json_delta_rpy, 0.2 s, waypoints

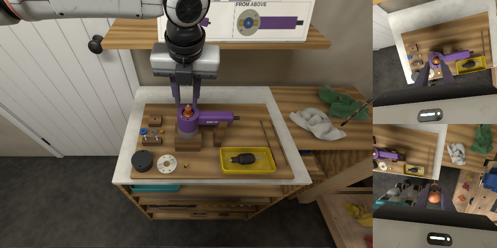R 403 -373 391, 0 0 -100, 0 -100 0, 33. L 481 1 233, 20 -1 -98, -8 -100 0, 34. Base. Head 0 52. Camera 145 0 561, 62 0 -79, 0 -100 0

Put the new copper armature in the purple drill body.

{"right": {"position": {"x": 0.1, "y": 0.2, "z": 0.2}, "grip": 0.00}, "left": {"position": {"x": -12.7, "y": 10.1, "z": 1.1}, "rotation": {"roll": 0.9, "pitch": 1.6, "yaw": -8.5}, "grip": 0.58}, "base": {"forward": 0.0, "left": 0.1, "turn_left": 0.0}, "head": {"pan": 0.0, "tilt": -0.1}}
